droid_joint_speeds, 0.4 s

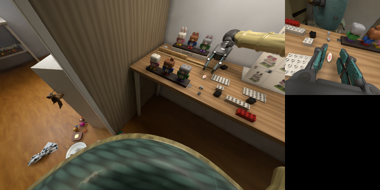R joints 116 40 55 76 -16 -112 61, 714 -247 822, -76 41 -50, 48 88 0, 38. Torso joints 314. Base. Head 15 50. Camera 125 19 1158, 62 17 -77, 26 -97 0

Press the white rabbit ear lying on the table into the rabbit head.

[0.00, 0.01, -0.01, 0.05, 0.00, 0.03, 0.00, 0.73, 0.000, 0.000, 0.000, 0.000, 0.00, 0.00]
